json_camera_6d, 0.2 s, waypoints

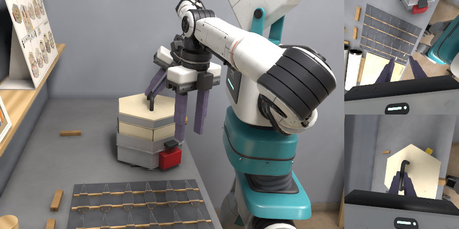R -75 -75 1141, -56 66 49, 83 44 35, 14. L 42 42 801, -7 91 40, 77 -21 60, 53. Base. Camera 1493, 7 -91 -40
{"right": {"position": [-0.075, -0.075, 1.141], "rotation": [-0.014, -0.605, 0.796, 0.825, 0.443, 0.351], "gripper": 0.014}, "left": {"position": [0.042, 0.042, 0.801], "rotation": [-0.637, -0.349, 0.687, 0.768, -0.212, 0.605], "gripper": 0.053}, "base": [0.000, 0.000, 0.000]}

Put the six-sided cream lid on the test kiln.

{"right": {"position": [-0.074, -0.075, 1.139], "rotation": [-0.013, -0.607, 0.795, 0.823, 0.444, 0.353], "gripper": 0.000}, "left": {"position": [0.043, 0.042, 0.801], "rotation": [-0.637, -0.350, 0.687, 0.768, -0.211, 0.605], "gripper": 0.053}, "base": [0.000, 0.000, 0.000]}
